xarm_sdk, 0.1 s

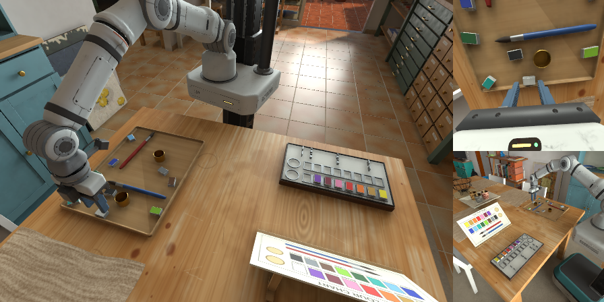R 754 61 49, 0 1 -100, -20 98 0, 38. Camera 866 519 574, -62 -36 -70, -52 86 1
arm.set_servo_cartesian([753.7, 61.0, 48.5, 179.8, 0.3, -168.6])
arm.set_gripper_position(297)

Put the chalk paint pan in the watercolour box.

arm.set_servo_cartesian([753.5, 61.5, 45.3, 179.8, 0.3, -168.3])
